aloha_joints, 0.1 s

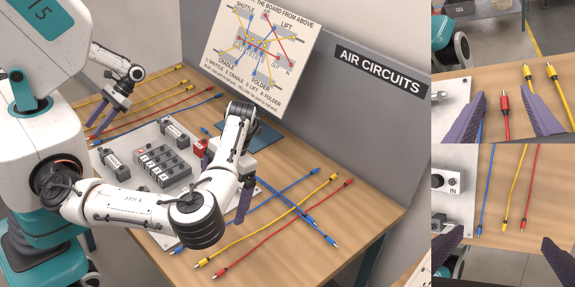R joints 120 61 -111 104 112 -101 38, 383 -326 179, -21 -1 -98, 6 -100 0, 128. L joints 99 47 -132 81 127 -102 25, 300 351 33, -78 -3 -62, -4 100 0, 59. Torso joints 384. Base. Camera -70 -924 1000, 45 62 -64, 81 -59 0
[1.720, 0.823, -2.309, 1.416, 2.216, -1.785, 0.436, 0.46, 2.102, 1.067, -1.945, 1.822, 1.962, -1.769, 0.671, 1.00, 0.384, 0.000, 0.000, 0.000]

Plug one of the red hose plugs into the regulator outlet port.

[1.647, 0.824, -2.247, 1.385, 2.175, -1.783, 0.436, 0.17, 2.101, 1.067, -1.944, 1.822, 1.961, -1.769, 0.672, 1.00, 0.385, 0.000, 0.000, 0.000]
